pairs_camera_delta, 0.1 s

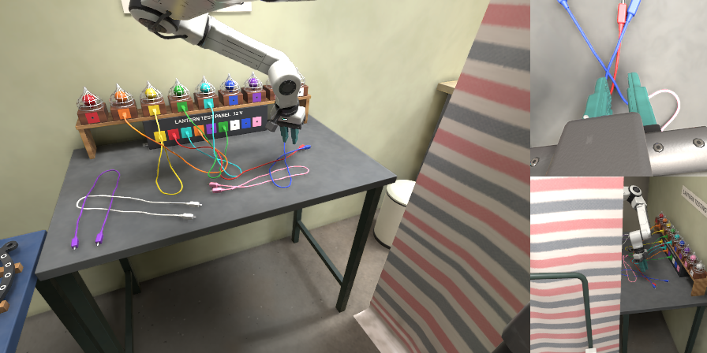R 83 -126 911, 14 57 81, 91 24 -33, 22. Base. Camera 1309, 1 -83 -56

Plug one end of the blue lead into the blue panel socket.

position x=+23 y=-7 z=+20 rotation rx=-0.4 ry=+13.4 rz=+9.1
